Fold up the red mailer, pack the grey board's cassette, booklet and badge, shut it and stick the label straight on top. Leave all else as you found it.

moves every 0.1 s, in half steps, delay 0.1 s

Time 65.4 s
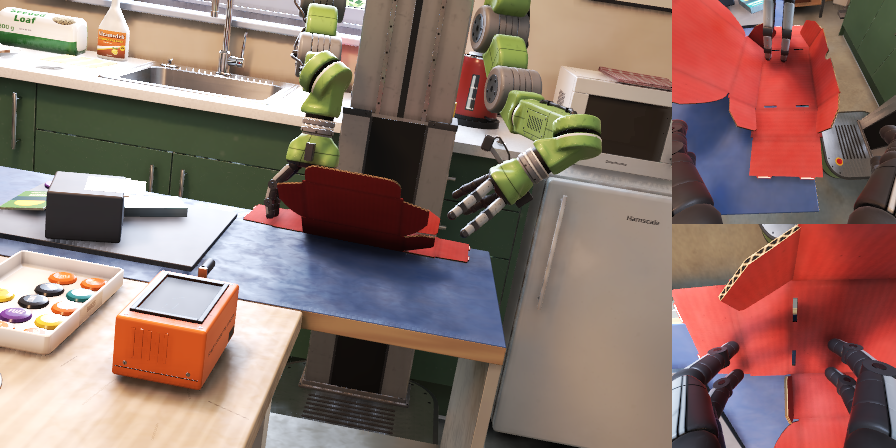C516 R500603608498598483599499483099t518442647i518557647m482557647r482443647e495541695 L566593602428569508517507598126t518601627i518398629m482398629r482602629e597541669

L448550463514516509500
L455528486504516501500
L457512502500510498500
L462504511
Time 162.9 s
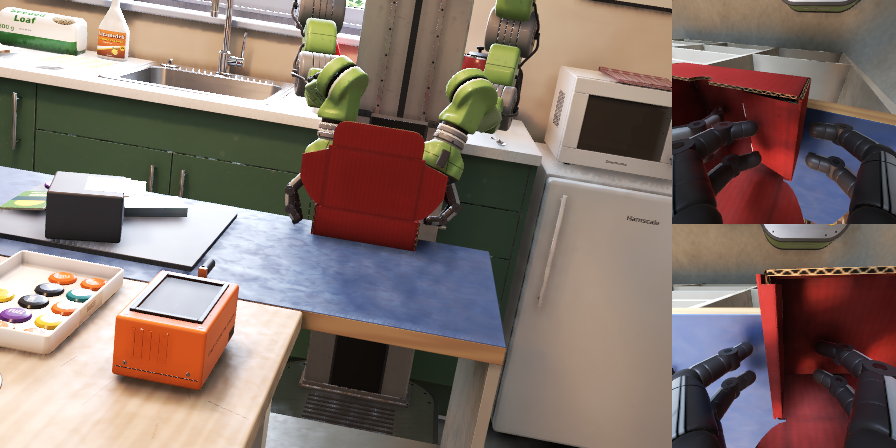C516 R507604606498599483600501491066t518459642i518541642m482541643r482459643e497550692 L548599609475593472597523491050t518532631i518466631m482468631r482531630e593553696

L510518498494500466500
L514516497497498472500
L513514495499500478500i500502501
L509508496499500488500i500503500
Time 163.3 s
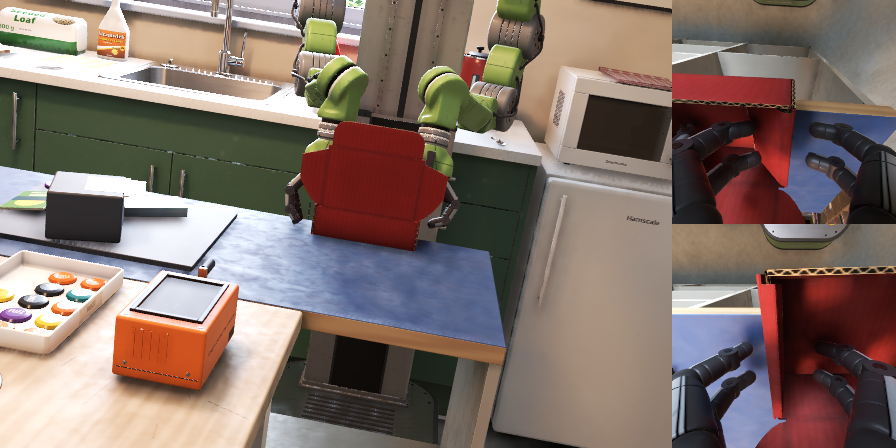C516 R507604606498599483600501491066t518459642i518541642m482541643r482459643e497550692 L551602609496595469600502491051t518532631i518464631m482468631r482531630e592553694

L505504497i500504500
L503504497500500498500
Li500505499
L501502498i500505499
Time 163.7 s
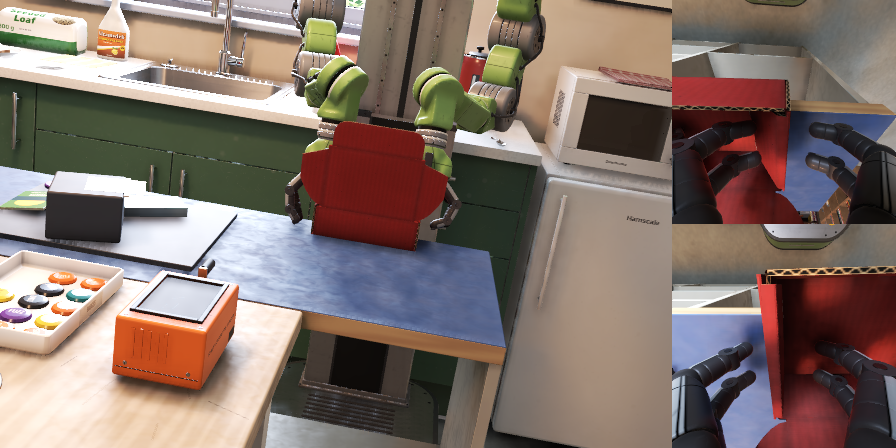C516 R507604606498599483600501491066t518459642i518541642m482541643r482459643e497550692 L552602609498595469600499491051t518532631i518465632m482468631r482531630e592554694

Li500506499
Lt500498500i500503500m500503500r500497500
L500506498501500498500t500496500i500502500m500505500r500495500
Ri500517504 L496510501501500494500i500501500m500505500
L496510499500500492500t500497500m500505500r500495500
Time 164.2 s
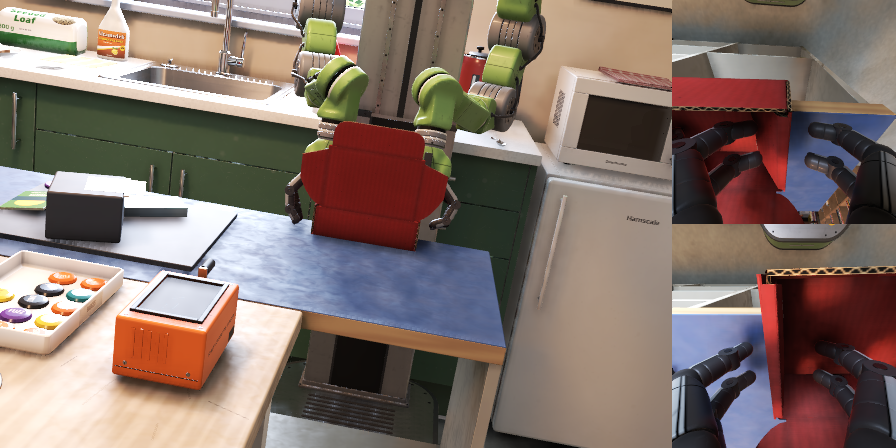C516 R507604606498599483600501491066t518459642i518541642m482541643r482459643e497550692 L551602609499595469600498491047t518529631i518466632m482471631r482529630e591554693

L496510499500500492500t500494500m500505500r500495500
L498510499m500505500r500495500
L498510499m500502500r500495500
L499508496m500499500r500495500
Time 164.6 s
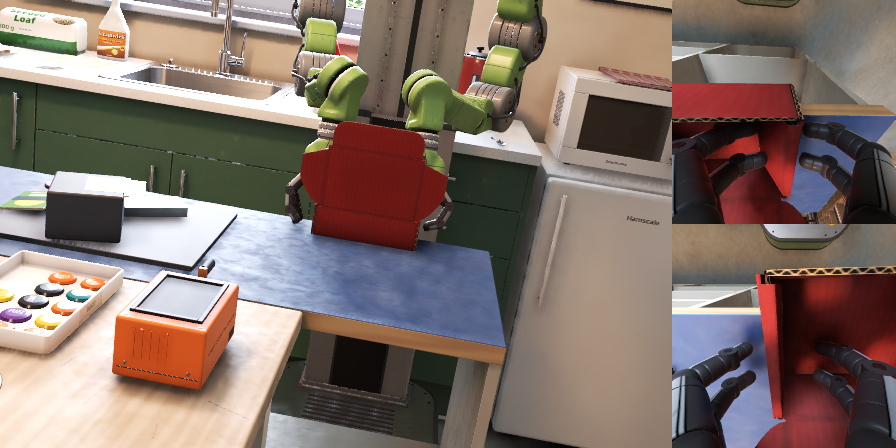C516 R507604606498599483600501491065t518459642i518541642m482541643r482459643e497550692 L550604610504595469599493491041t518524631i518467632m482476631r482523630e591554692

L499506496t500499500m500499500r500495500
Lr500495500
L501504498t500498499r500495500
L501504498500500502500t500497500r500500501
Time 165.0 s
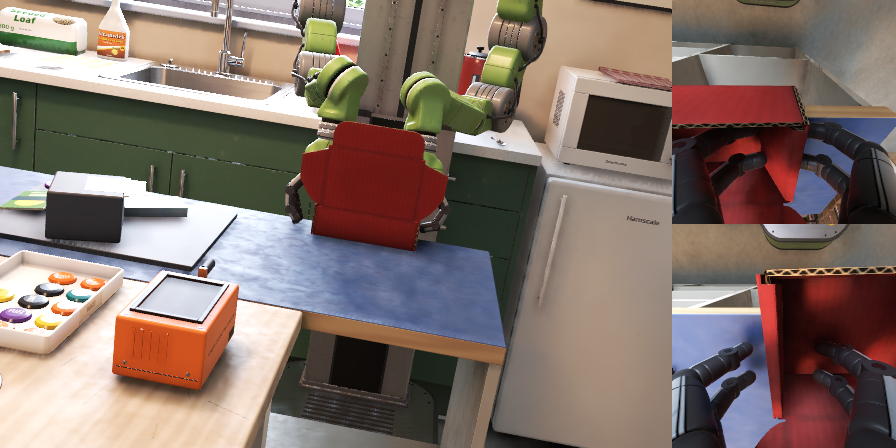C516 R507604606498599483600501491065t518459642i518540642m482541643r482459643e497550692 L550605610504595469599493491039t518522631i518467632m482474631r482518631e591554692

Ri500518503 L501504498501500504500r500501500
L503502497501500506500t500498500
L505502497502500508500t500498500
L505502497500500510500
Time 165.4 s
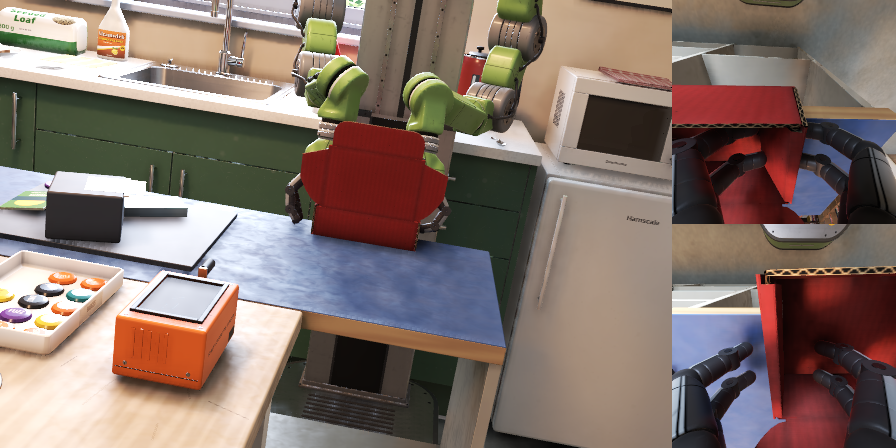C516 R507604606498599483600501491066t518459642i518541642m482541643r482459643e497550692 L550605610500595469600497491036t518519631i518467632m482474631r482518631e591554693

L505502497500500510500m500501500
L505502497500500508500t500499500
L505502497500500508500
L505502497502500508500m500501499
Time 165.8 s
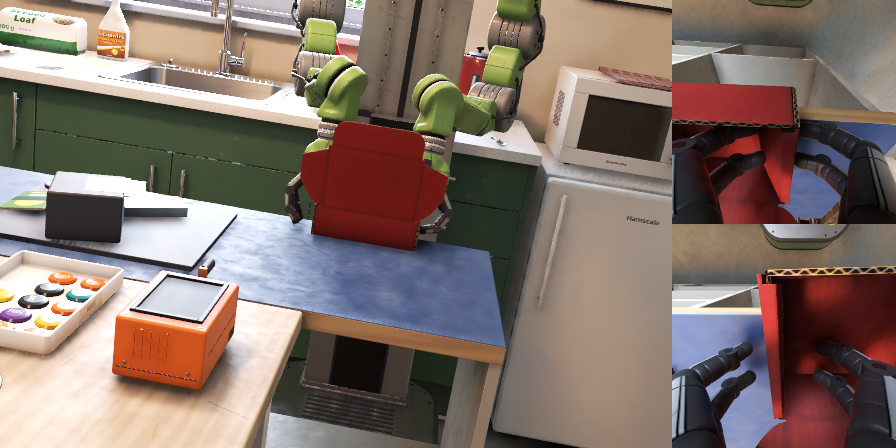C516 R507604606498599483600501491066t518459642i518541642m482541643r482459643e497550692 L551605610494595469600504491035t518518631i518466632m482473631r482519631e593554695

Ri500518503 L505502497501500506500t500502499i500504499m500504498r500497499
Lt500501498i500507498m500507497r500494497
hold
Lm500506498
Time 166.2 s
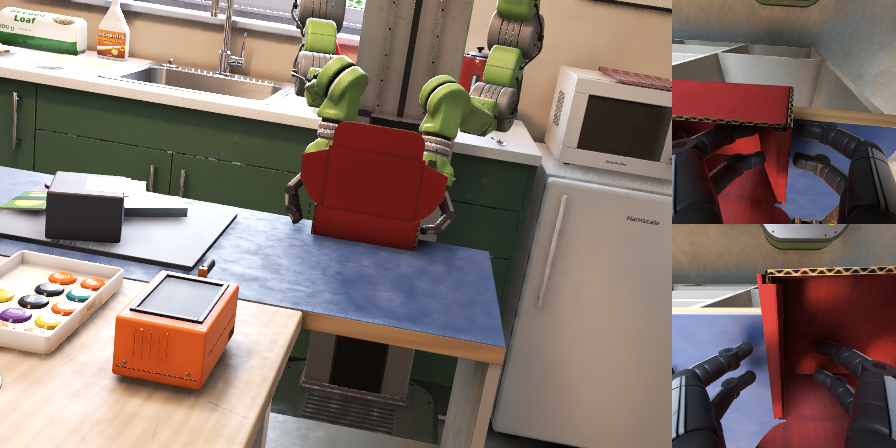C516 R507604606498599483600501491066t518459642i518541642m482541643r482459643e497550692 L551605609490595470599507491033t518519629i518469631m482474630r482515629e593554696

Lt500499500i500504499m500505499r500498500
Li500503498
Lt500498500i500504498m500506498r500498500
Lt500497500i500505498m500507498r500496499
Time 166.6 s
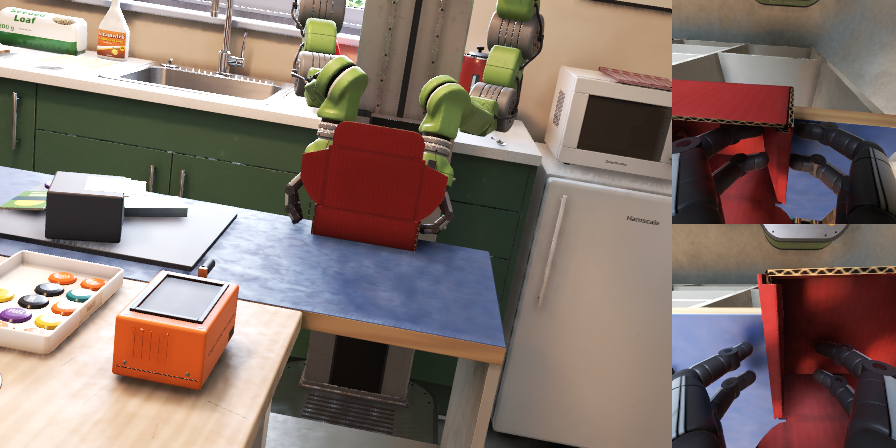C516 R507604606498599483600501491066t518459642i518541642m482541643r482459643e497550692 L551605609490595470599507491029t518518629i518473630m482477630r482513628e593554696

Lt500496499i500505498m500508497r500495498
Lt500496499i500506498m500508497r500494498
Lt500496499i500506499m500509497r500494498
Li500507498m500510496r500493497
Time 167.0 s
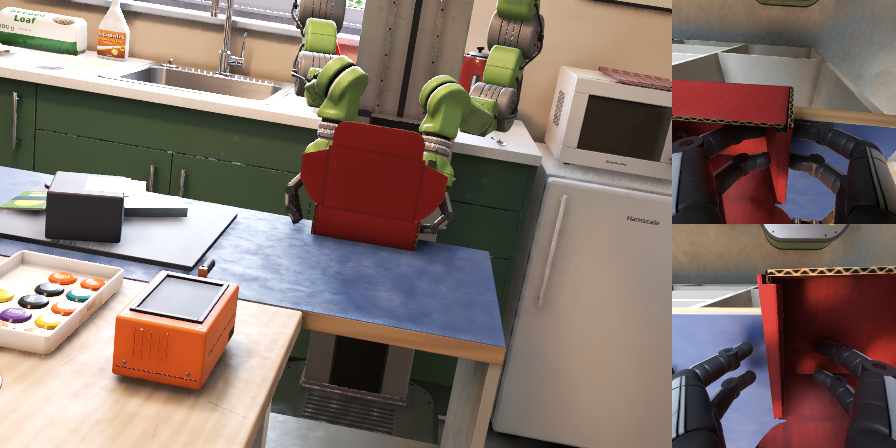C516 R507604606498599483600501491066t518459642i518541642m482541643r482459643e497550692 L551605609490595470599507491022t518514628i518476629m482479630r482512628e593554696

Lt500498499m500510496r500492497
Lt500497498i500507497m500510495r500491495
L501504498500500502500i500508497m500511495r500490495
L501506498501500504500t500497498i500509496m500512494r500489494
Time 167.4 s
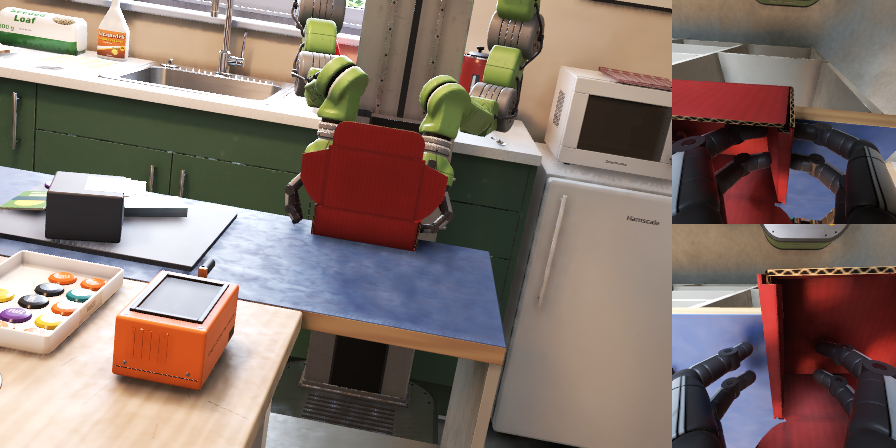C516 R507604606498599483600501491066t518459642i518541642m482541643r482459643e497550692 L551605609490595470599508492020t518513628i518477629m482480630r482512629e593554696

L501506498501502504500t500496498m500513494
L501506498501502504500i500510496r500488494
L501506498501500504500i500511495m500514493r500487493
L501506498501500504500t500495498i500512495m500515492
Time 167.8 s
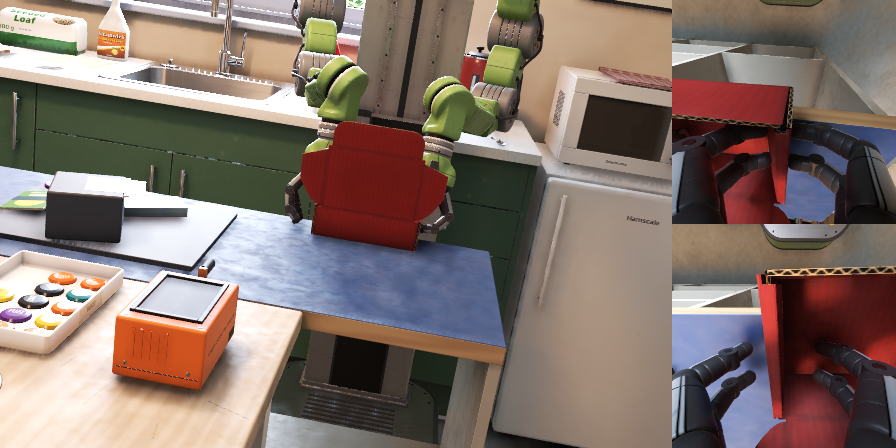C516 R507604606498599483600501491066t518459642i518541642m482541643r482459643e497550692 L551605609487594470599511491019t518512628i518477629m482480630r482511628e593554696

L500504498503500503500i500512494m500516491r500486492
L500504498t500495497i500512494m500516491r500486492
Lt500494497r500485492
Li500508496m500514492r500485492
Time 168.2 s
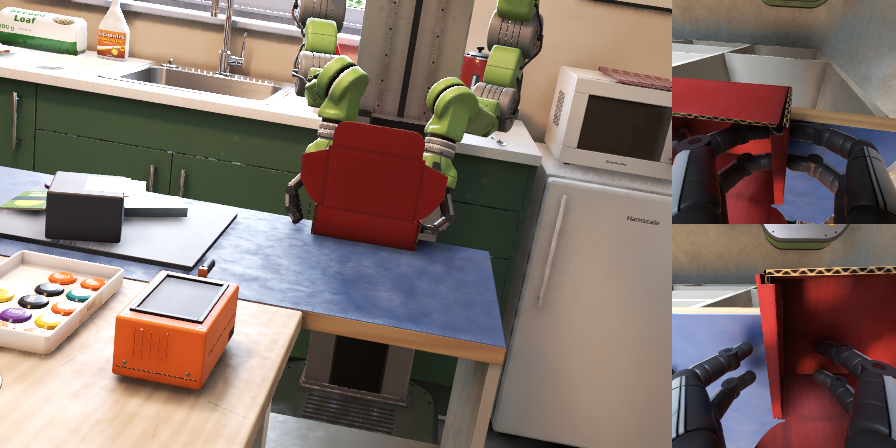C516 R507604606498599483600501491065t518459642i518540642m482541643r482459643e497550692 L551605609486595471599512491011t518511627i518484626m482484628r482509627e593554696

Lt500494497r500485492
Lt500492497i500510496m500515493r500483491
Lt500491496i500510496m500516492r500481490
L495502497500500500500t500493497i500508497m500513495r500485493
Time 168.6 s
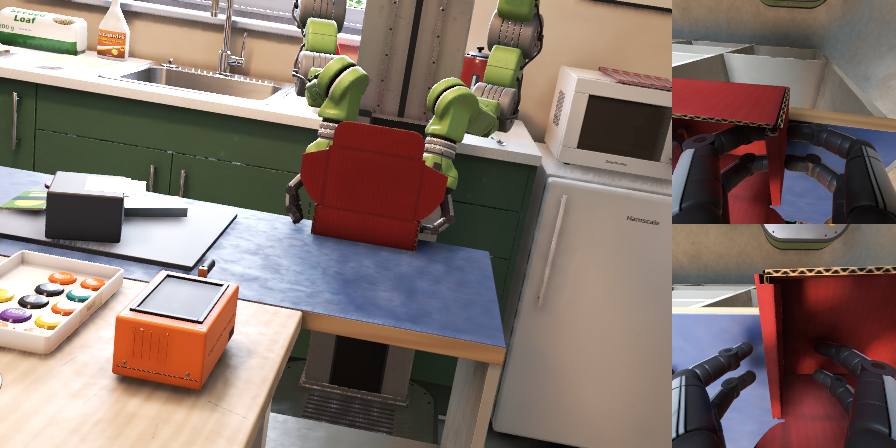C516 R507604606498599483600501491065t518459642i518540642m482541643r482459643e497550692 L552605609486595471599512491006t518509627i518487626m482486628r482508628e593554696

Ri500520503 L493502498499500494500t500498498i500502498m500505497r500495497
L493502498499500488500t500501499i500499499m500500499r500501499
L493502498499500486500t500502499i500498499m500499499r500501499
L495502497499500486500t500502499m500498499r500501499
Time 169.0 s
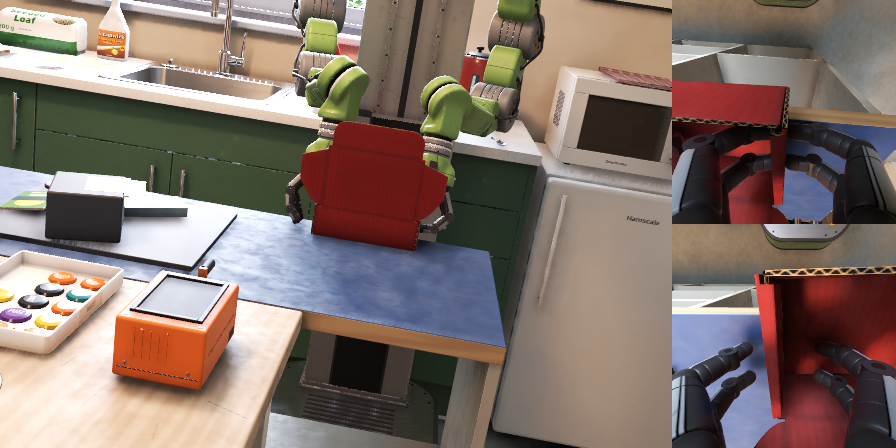C516 R507604606498599483600501491065t518459642i518540642m482541643r482459643e497550692 L552605609493595470600504491008t518510627i518486625m482486628r482509628e592554695

L497504497491500488500
L499502494484500492500i500501500
L498496484474500502500i500502500m500501500
L500490473467500508500i500503500m500502500
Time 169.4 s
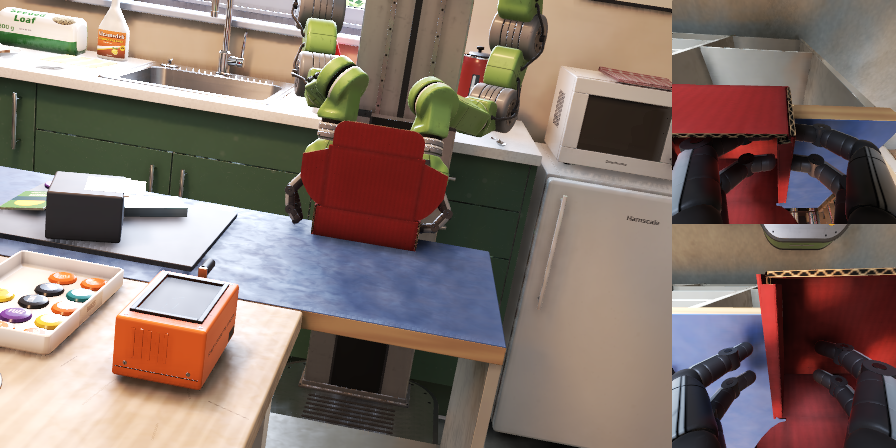C516 R507604606498599483600501491066t518459642i518541642m482541643r482459643e497550692 L551605608498591459600498491009t518511626i518486625m482485627r482511628e594555698

L499484480465500508500i500503500
L501482494462500505500r500498499
L500482500462500503500
Ri500520503 L500482502462502503500i500503499
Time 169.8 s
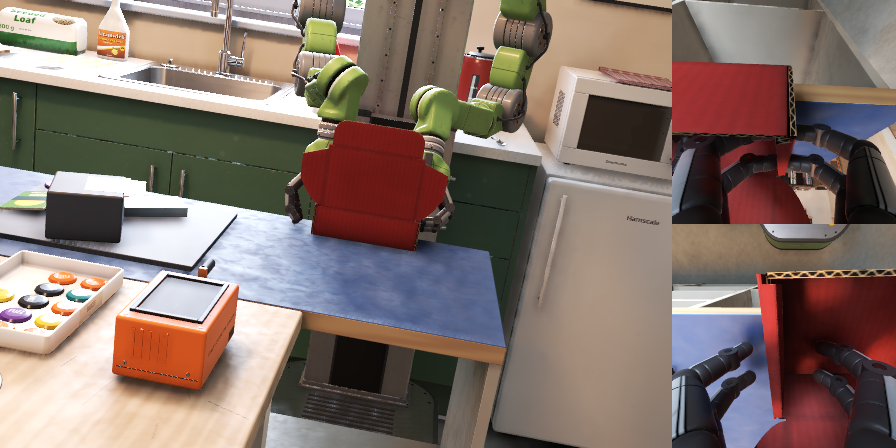C516 R507604606498599483600501491066t518459642i518541642m482541643r482459643e497550692 L551601605495577436600500492008t518511626i518487626m482486627r482511627e601555706

L500484502464502503500r500498499
L500488502466500504500i500503498r500498499
L502492501472500503500
L502494501478500501500r500500501
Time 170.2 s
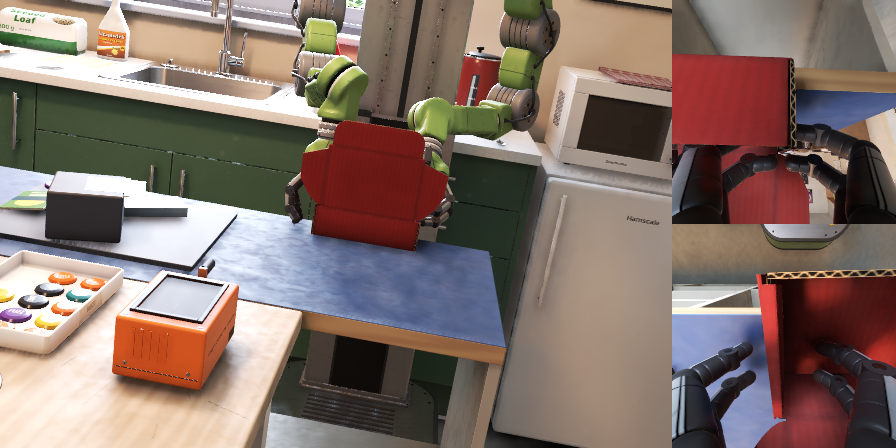C516 R507604606498599483600501491066t518459642i518541642m482541643r482459643e497550692 L551597606493559419600500491008t518512627i518488626m482486627r482509627e608554712

L502498500486500501500i500503498r500501500
hold
L501502498t500499500r500501500
Li500503498
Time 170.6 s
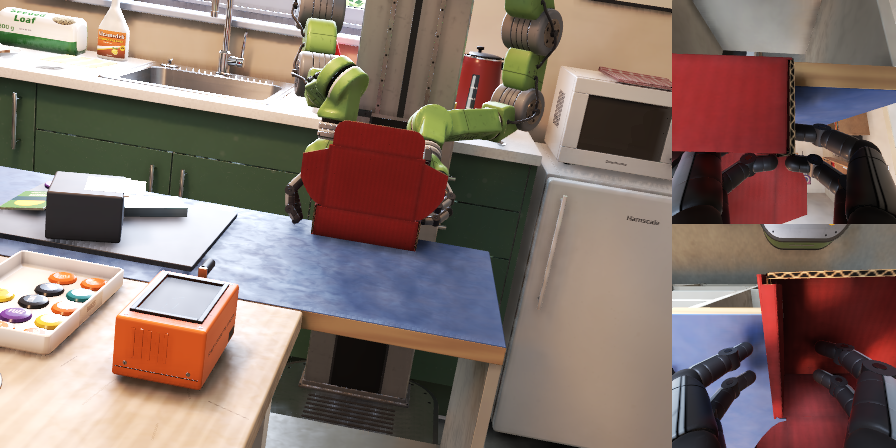C516 R507604606498599483600501491066t518459642i518541642m482541643r482459643e497550692 L551597606493553416600500491007t518511627i518488625m482486627r482510627e610554712

Lt501503504i500496504m500499503r500502504
L503502497i500495505m500501504r500499504
L505504497t500503503i500495505
Lm500504501r500496501
Li500498501m500505500r500495500
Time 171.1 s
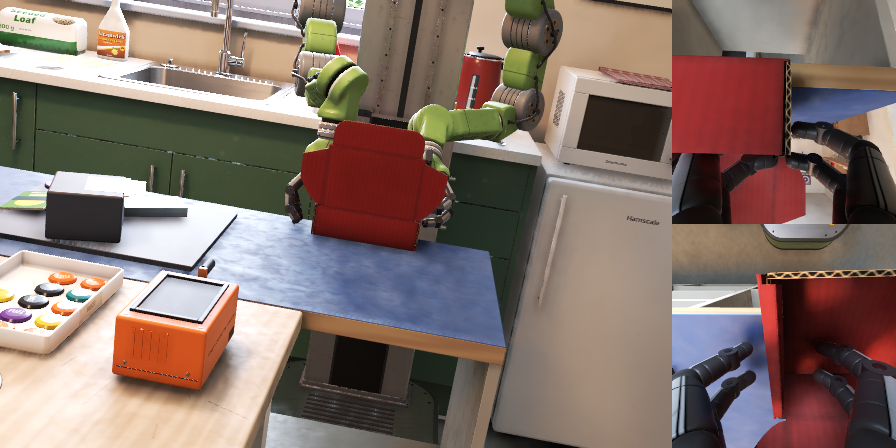C516 R507604606498599483600501491066t518459642i518541642m482541643r482459643e497550692 L552597606492553416600500491015t518515630i518483630m482487631r482509631e610554713

Lm500505500r500495500
Lm500505500
L499504496m500505500
Lt500496498i500506497m500506496r500494496
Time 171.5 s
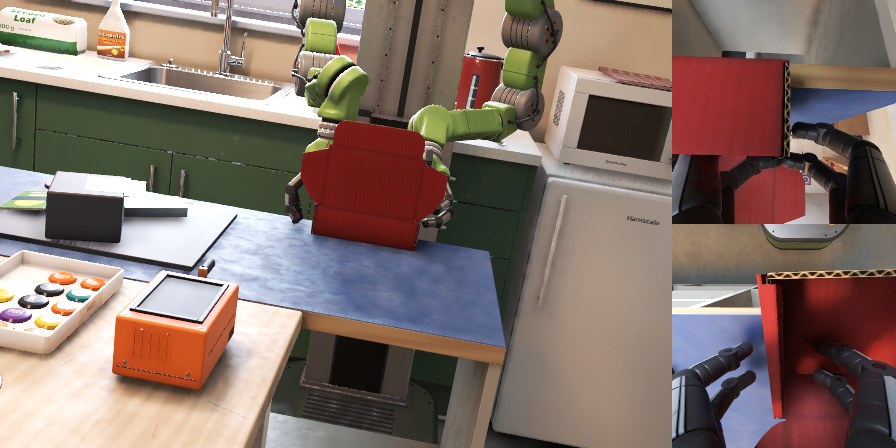C516 R507604606498599483600501491066t518459642i518541642m482541643r482459643e497550692 L552597606493553416600500491016t518515630i518482631m482492631r482505631e610554713

Lt500488493i500518490m500516488r500483487
L501502498t500495500i500504500m500503499r500499499
L501504498t500497502i500497502
Lt500497499i500507497m500510494r500490494
